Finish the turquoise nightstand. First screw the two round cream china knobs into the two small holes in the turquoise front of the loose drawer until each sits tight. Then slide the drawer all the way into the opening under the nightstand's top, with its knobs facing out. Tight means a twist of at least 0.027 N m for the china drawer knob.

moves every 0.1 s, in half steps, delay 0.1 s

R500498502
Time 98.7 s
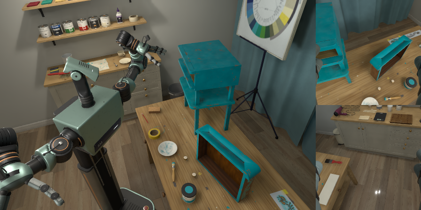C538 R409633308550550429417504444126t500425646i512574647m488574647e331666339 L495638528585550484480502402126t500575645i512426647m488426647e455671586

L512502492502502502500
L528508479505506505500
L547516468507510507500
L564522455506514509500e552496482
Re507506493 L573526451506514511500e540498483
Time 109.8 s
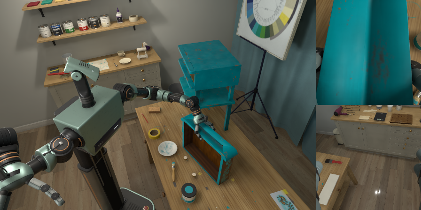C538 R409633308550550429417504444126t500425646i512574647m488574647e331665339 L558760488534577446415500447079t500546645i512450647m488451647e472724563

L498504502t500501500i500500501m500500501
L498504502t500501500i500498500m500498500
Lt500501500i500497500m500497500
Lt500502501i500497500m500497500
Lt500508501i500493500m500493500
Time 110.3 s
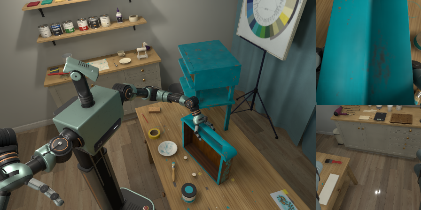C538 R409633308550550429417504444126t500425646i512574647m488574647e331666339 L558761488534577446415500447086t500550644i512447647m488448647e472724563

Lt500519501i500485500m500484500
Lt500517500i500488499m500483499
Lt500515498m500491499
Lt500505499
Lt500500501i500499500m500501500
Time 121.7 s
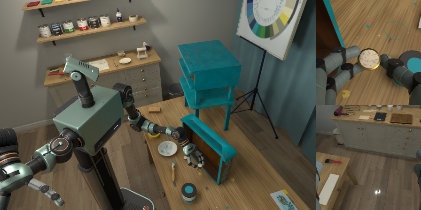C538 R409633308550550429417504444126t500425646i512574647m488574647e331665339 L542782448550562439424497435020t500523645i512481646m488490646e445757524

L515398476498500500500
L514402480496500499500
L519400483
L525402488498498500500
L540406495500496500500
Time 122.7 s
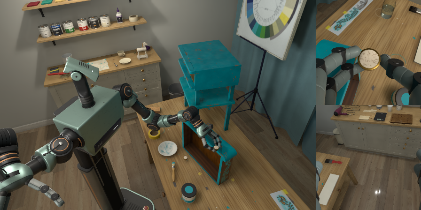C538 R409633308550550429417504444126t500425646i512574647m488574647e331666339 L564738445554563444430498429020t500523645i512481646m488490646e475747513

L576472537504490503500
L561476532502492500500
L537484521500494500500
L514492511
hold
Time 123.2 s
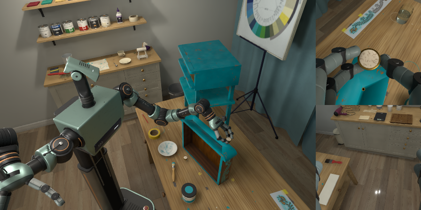C538 R409633308550550429417504444126t500425646i512574647m488574647e331666339 L581732453556565450435498424020t500523645i512481646m488490646e488737514

L498498502
hold
hold
L495504507502500500500
L488512512
L484518517t500492497m500506498
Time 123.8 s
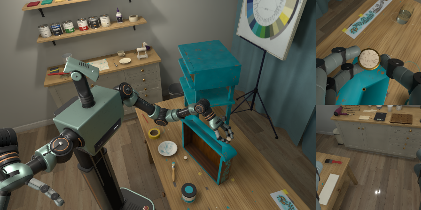C538 R409633308550550429417504444126t500425646i512574647m488574647e331666339 L580733453557566450435498424020t500523645i512481646m488490646e488737514

L482520521
L482522521502500500500
L482522519
L482524519
L484524517502500502500
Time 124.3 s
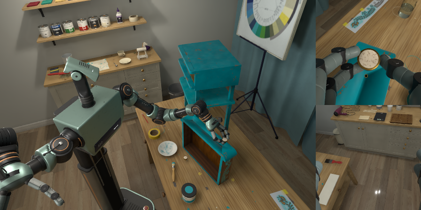C538 R409633308550550429417504444126t500425646i512574647m488574647e331665339 L576739457556566451435499424020t500522645i512481646m488490647e484740520

L490520510
L495516505500500500500
hold
L500502502
hold
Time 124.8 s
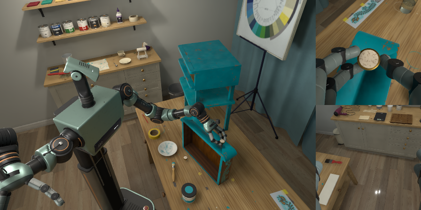C538 R409633308550550429417504444126t500425646i512574647m488574647e331665339 L574744459556567451435499424020t500522645i512481646m488490647e481742524

hold
L498498502
L498500502
L498504502
L498508500
L500508500
L500506502
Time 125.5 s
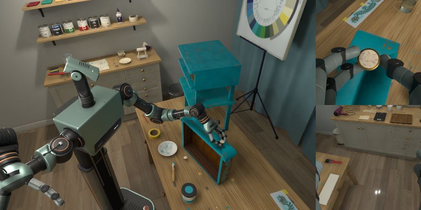C538 R409633308550550429417504444126t500425646i512574647m488574647e331665339 L574745459556567451435499424020t500522645i512481646m488490647e480742523

L498506502
L498506502
L498506502
L498498502
hold
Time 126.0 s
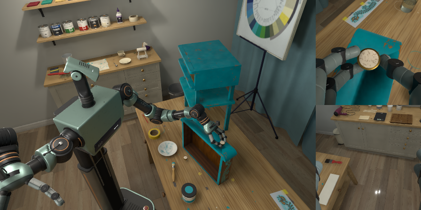C538 R409633308550550429417504444126t500425646i512574647m488574647e331665339 L574747459556567451435499424020t500522645i512481646m488489647e480743523

hold
hold
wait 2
L497498504
L497498506
hold
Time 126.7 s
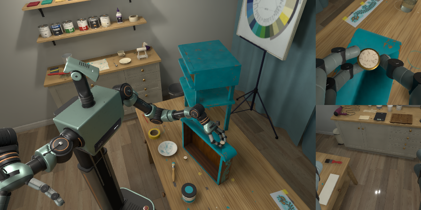C538 R409633308550550429417504444126t500425646i512574647m488574647e331666339 L574746459556567451435499424020t500522645i512481646m488489647e480742523

L495498505
hold
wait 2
L498498502t500494499i500505499m500505498
L500498500t500498500i500502500m500502500
Lt500501500i500499500m500499500
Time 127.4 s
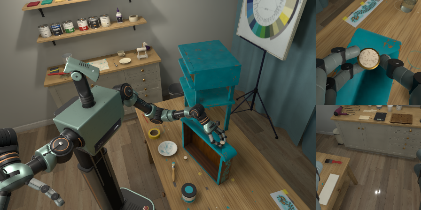C538 R409633308550550429417504444126t500425646i512574647m488574647e331665340 L574746459556567451435499424020t500522645i512481646m488489647e480742523

Lt500502500i500498500m500498500
Lt500503500i500497500m500497500
Lt500504500i500496500m500496500
L498498502t500512500i500488500m500480500
Lt500512500i500488500m500478500
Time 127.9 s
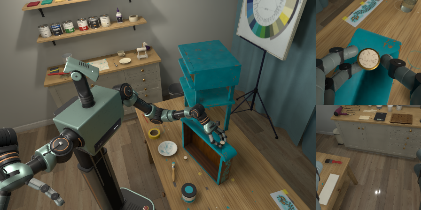C538 R409633308550550429417504444126t500425646i512574647m488574647e331665340 L574746459556567451435499424027t500526645i512477647m488486647e480742523

Lt500507500i500490500
hold
hold
L500498502
hold
R497488504e500490500 L500488502e500490498
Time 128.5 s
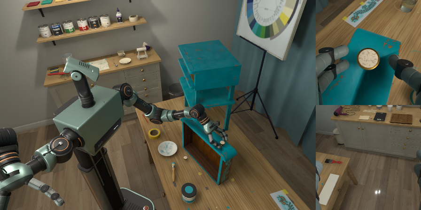C538 R409633308550550429417504444126t500425646i512574647m488574647e331666339 L574746459556567451435499424054t500536645i512465647m488465647e480742523

R497472504e500474500 L498472502e500474498
R497456504e488448512 L497456504e500460498
R497446504e469424533 L497446504e502454498
R497446506e472426531 L497448504e504456499
R497450506e489444514 L499452504e503456496
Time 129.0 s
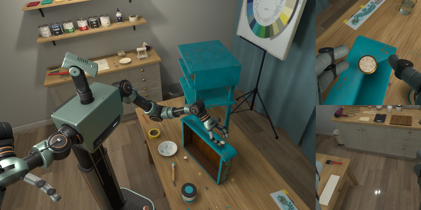C538 R409625308550550429417504444126t500425646i512574647m488574647e328655343 L574739459556567451435499424054t500536645i512465647m488464647e480735523

R499456504e500458500 L500458502e500458498
R502464500e521480476 L500464500e498460498
R500480500e543510455 L500480500e494472499
hold
hold
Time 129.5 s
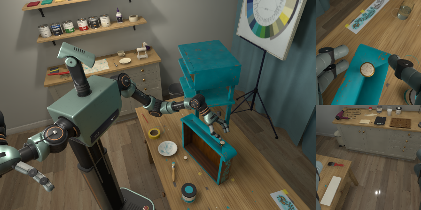C538 R409615308550550429417504444126t500425646i512574647m488574647e330647340 L574729459556567451435499424054t500536645i512465647m488464647e480725523

hold
hold
L512498502490500500500
L531502496480500500500
L546504495471498501500
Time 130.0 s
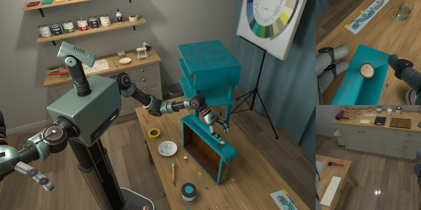C538 R409615308550550429417504444126t500425646i512574647m488574647e331648339 L575729459556566450435497424054t500536645i512465647m488464647e480724523

L552504496465496501500
L551502498463494501500
L547500499463492501500
L541500500463492501500
L539500499464490499500
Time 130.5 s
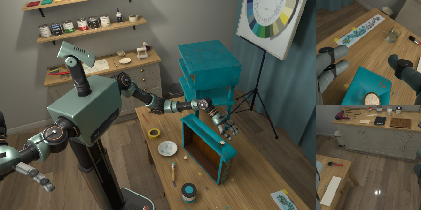C538 R409615308550550429417504444126t500425646i512574647m488574647e331648339 L588730456557549435438474426054t500536645i512465647m488464647e484721524

L537500497465488499500
L538500495465486501500
L536500493465486501500
L534498492467484500500
L532498490467480500500
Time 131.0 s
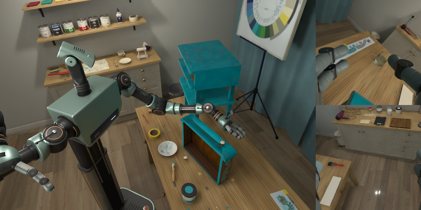C538 R409615308550550429417504444126t500425646i512574647m488574647e331648339 L599730455564528428446450432054t500536645i512465647m488464647e486720520

L533496488469478502500
L532496484471478503500
L530496481473476501500
L529496477475472501500
L527496477477470502500
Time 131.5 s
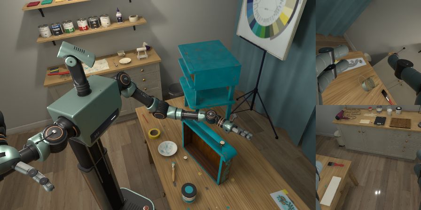C538 R409615308550550429417504444126t500425646i512574647m488574647e331648339 L609729451577510437459432440054t500536645i512465647m488464647e487720511

L523494476479468502500
L519496475481468503500
L513494476483468503500
L508496477481466504500
L502496478481466504500
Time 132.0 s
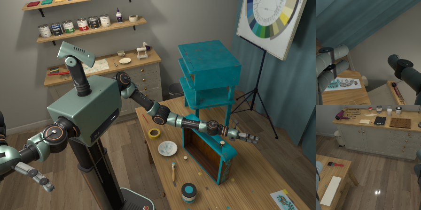C538 R409615308550550429417504444126t500425646i512574647m488574647e331648339 L615728445592502460477420444054t500536645i512465647m488464647e488718496

L498498479482466507500
L491502484484466507500
L486506487484468509500
L481508490482468511500
L481506492481470513500
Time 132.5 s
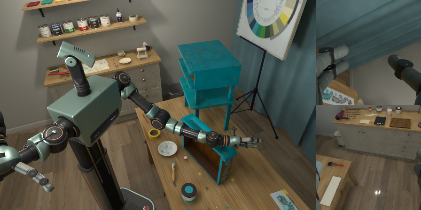C538 R409615308550550429417504444126t500425646i512574647m488574647e331648339 L615729440599504489498411454054t500536645i512465647m488464647e487714483

L481508494481472515500
L480506498479472516500
L478506500478474518500
L478506500480476521500
L479504504479476523500
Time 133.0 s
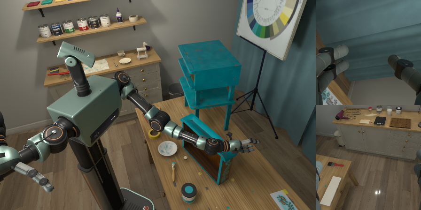C538 R409615308550550429417504444126t500425646i512574647m488574647e331648339 L610732438598518512520406474054t500536645i512465647m488464647e486709473

L479502504479476523500
L477502506479478523500
L476502508479478523500
L476500508479478524500
L478498508479480524500
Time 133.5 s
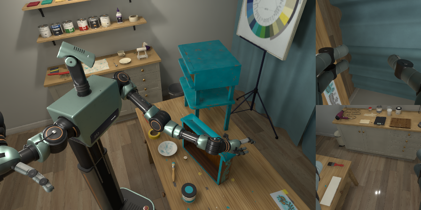C538 R409615308550550429417504444126t500425646i512574647m488574647e331648339 L604734439588540527542409498054t500536645i512465647m488464647e487704469

L475498512479480524500
L475498514479480524500
L475498514479482524500
L475498514479482526500
L475498515479482526500
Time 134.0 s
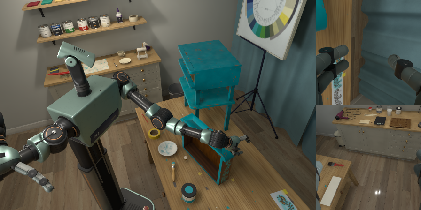C538 R409615308550550429417504444126t500425646i512574647m488574647e331648339 L598735441571564531559423523054t500536645i512465647m488464647e490699468

L475496515479482526500
L472496517479484526500
L472496519479484526500
L472498521479484526500
L472496521479482526500
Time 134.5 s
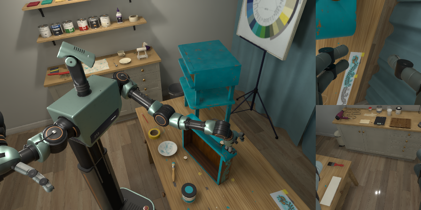C538 R409615308550550429417504444126t500425646i512574647m488574647e331648339 L590735444548584526570445546054t500536645i512465647m488464647e494695470

L471498523479484526500
L473498525481484527500
L472502527481484527500
L472502531479484526500
L470508537478484528500
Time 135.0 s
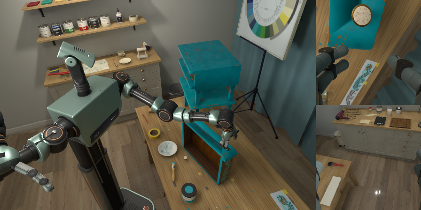C538 R409615308550550429417504444126t500425646i512574647m488574647e331648339 L583735449523596514571473565054t500536645i512465647m488464647e499692476

L470508539480484529500
L477508536485488524500
L482506529489490516500
L489504516494494509500
L495500507
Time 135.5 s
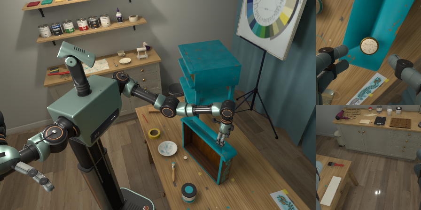C538 R409615308550550429417504444126t500425646i512574647m488574647e331648339 L576738457501600501565499576054t500536645i512465647m488464647e502693485

hold
hold
L497498504500478500500
L497498504500452500500
L497498504500422500500
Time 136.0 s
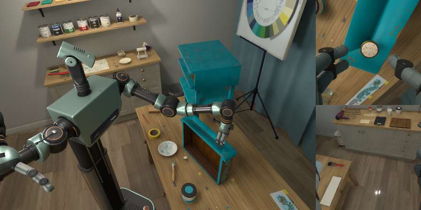C538 R409615308550550429417504444126t500425646i512574647m488574647e331648339 L576738457500600500560500580054t500536645i512465647m488464647e503693486

L499498504500400500500
L500498502500390500500
L498498502500384500500
L498498502498386500500
L497498504498386500500
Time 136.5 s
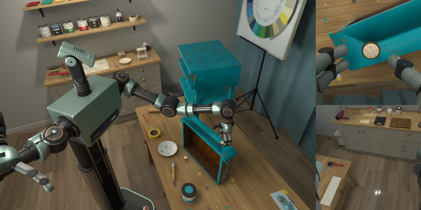C538 R409615308550550429417504444126t500425646i512574647m488574647e331648339 L576738457500600500477500597054t500536645i512465647m488464647e503693486

L499498506500384500500
L497498504500386500500
L498498502500386500500
L498498502500384502500
L497498504500386502500
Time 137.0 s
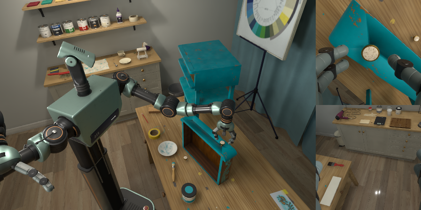C538 R409615308550550429417504444126t500425646i512574647m488574647e331648339 L576738457500600500404500529054t500536645i512465647m488464647e502694486

L499498504500386500500
L497500504500384500500
L497498504500384500500
L497498504500384500500
L500498502500388500500
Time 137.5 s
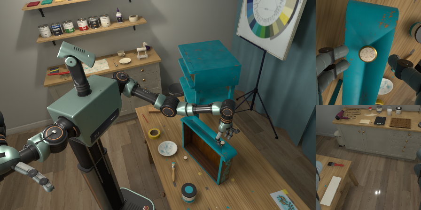C538 R409615308550550429417504444126t500425646i512574647m488574647e331648339 L575738457500600500427500432054t500536645i512465647m488464647e502693486

L498498502500386500500
L497498504500388500500
L497498504500386500500
L499498504500384500500
L497498504500386500500
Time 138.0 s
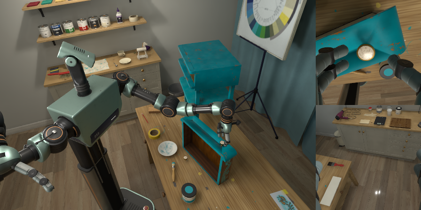C538 R409615308550550429417504444126t500425646i512574647m488574647e331648339 L576738457500600500521500402054t500536645i512465647m488464647e502694486

L497498504500392500500
L498498502500434500500
L500498502500474500500
hold
hold
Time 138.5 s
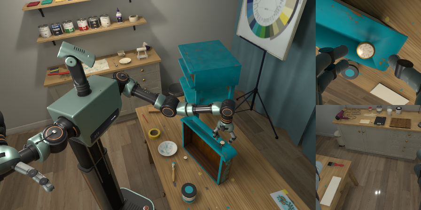C538 R409615308550550429417504444126t500425646i512574647m488574647e331648339 L576738457500600500580500440054t500536645i512465647m488464647e502693486

L497508506t500496500i500504500m500505500
L495518505t500495500i500505500
L495526507t500495500i500505500m500506500
L495528507t500499500i500501500m500501500
L495526505t500496499i500503499m500504499
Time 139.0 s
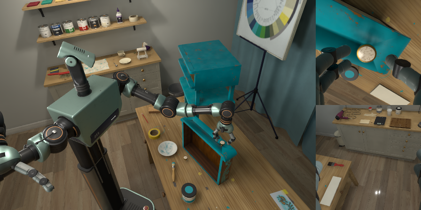C538 R409615308550550429417504444126t500425646i512574647m488574647e331648339 L575741458500600500580500440046t500532646i512469647m488469647e502695486

L497516504t500498500i500503500m500503500
L497508504t500497500i500502500m500503500
Lt500499500i500501500m500501500
hold
hold
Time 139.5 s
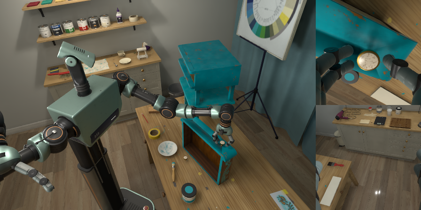C538 R409615308550550429417504444126t500425646i512574647m488574647e331648339 L575746458500600500580500440039t500529645i512472646m488472647e501697487

Lt500496500i500508500m500505500
L497498504498504500500i500509500
L497498504498506500500t500496500i500504500m500505500
L497498504500514500500t500496500i500504500m500505500
L500498502500550500500t500496500m500504500
L498498502500590500500t500499500i500501500m500501500
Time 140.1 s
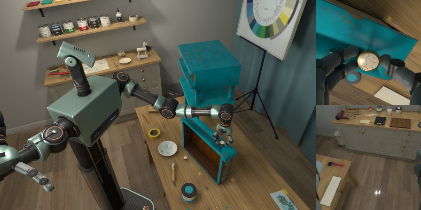C538 R409615308550550429417504444126t500425646i512574647m488574647e331648339 L575746458500600500574500433028t500524645i512479646m488479647e501697487

L498498502500610500500t500497499i500502499m500502499
L497498504500612498500t500493497i500505498m500505498
L497498504498612498500t500490497i500507498m500507498
L497498504500612500500m500506498
R497498504 L497496504500612500500t500491497i500507498m500507498
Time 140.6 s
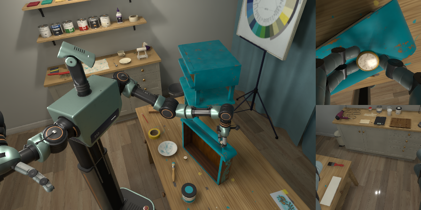C538 R409615308550550429417504444126t500425646i512574647m488574647e331648339 L575746458500600500484500401023t500521645i512481646m488481646e501697487

L497496504500612500500i500507498
L497496504500614500500t500491497
L497496504500614498500
L497496504498612498500
L500496502498614500500
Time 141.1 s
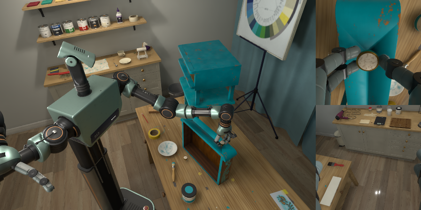C538 R409615308550550429417504444126t500425646i512574647m488574647e331648339 L575746458500600500408500462022t500521645i512481646m488481646e501697487

L500496502500614500500
L498496502500612498500
L498498502500612498500
L498498502500614500500
L498496502500612500500
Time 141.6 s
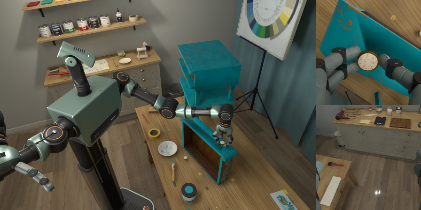C538 R409615308550550429417504444126t500425646i512574647m488574647e331648339 L575746458500600500420500560022t500521645i512482646m488482646e501697487

L498496502500612500500
L498496502500614500500
L498496502500614500500
L498498502498616500500
L498498502498612500500
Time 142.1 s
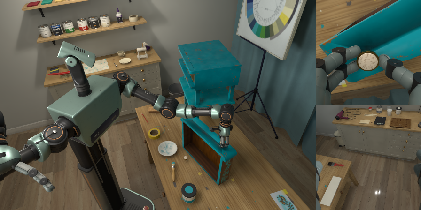C538 R409615308550550429417504444126t500425646i512574647m488574647e331648339 L575746458500600500510500599022t500521645i512482646m488482646e501697487

L496496501500612498500
L496496501500614498500
L496498501500614500500
L498496502500612500500
L498496502500612500500
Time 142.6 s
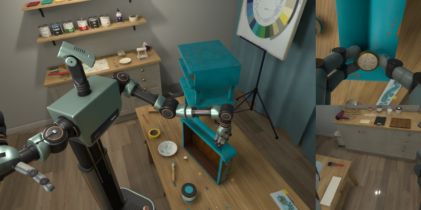C538 R409615308550550429417504444126t500425646i512574647m488574647e331648339 L575746458500600500590500544022t500521645i512482646m488482646e501697487

L496496501500608498500
L496496501500568500500
hold
L497496504500504500500
hold
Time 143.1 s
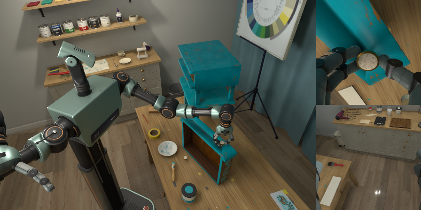C538 R409615308550550429417504444126t500425646i512574647m488574647e331648339 L575746458499600500599501484022t500521645i512482646m488482646e501696487

hold
L495496503500496500500t500493498i500505499m500505499
L495496503498492500500t500498500i500502500m500502500
L496498501498486500500t500501500i500499500m500499500
L498498502500476500500t500502500i500498500m500498500
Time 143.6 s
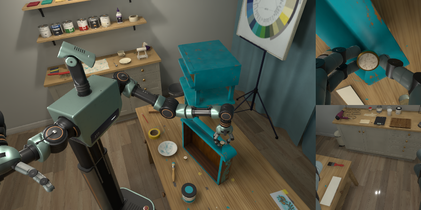C538 R409615308550550429417504444126t500425646i512574647m488574647e331648339 L575746458500600499599500487024t500522645i512481646m488481646e501697487

L498498502500444500500t500503500i500496500m500496500
L497498504500410500500
L497498504500390502500
L499498504500388502500
L499498504500390500500i500499500m500498500
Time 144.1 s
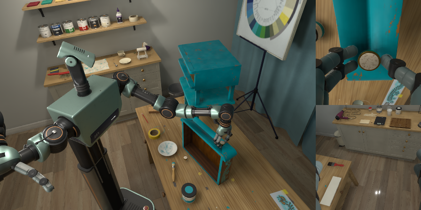C538 R409615308550550429417504444126t500425646i512574647m488574647e331648339 L575746458500600500585500553031t500526645i512477646m488478647e501697487

L497498504500388500500i500498500m500498500
L498498502500390500500i500498500m500498500
L498498502500388500500t500501500i500498500
L497498504500386500500m500499500
L497498504500388502500
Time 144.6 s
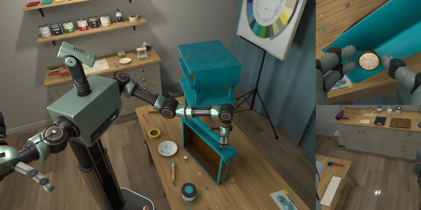C538 R409615308550550429417504444126t500425646i512574647m488574647e331648339 L575746458500600500499500600034t500526645i512475646m488475647e501697487

L499498504500388502500
L499498504500386500500
L497500504500388500500
L498498502500390500500
L498498502500388500500
